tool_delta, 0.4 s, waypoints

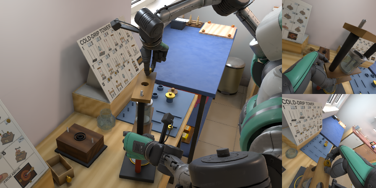R 44 406 768, -2 100 1, 30 0 96, 16, tips 14 31 124, 24 63 126, 6 61 125, -10 43 56, -22 42 51. L 20 581 631, 13 53 84, 99 0 -16, 35, tips 15 -12 124, 15 -78 125, 6 -45 62, -10 -43 56, -22 -42 51. Base. Camera 1565, 2 55 83, 100 -4 0

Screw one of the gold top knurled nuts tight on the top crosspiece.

R501500500500498455506t500496500i500504500m500503500r500499500l500500500 L500500501500500500485t501467493i504532491m500500500r500501500l500500500 B500500500
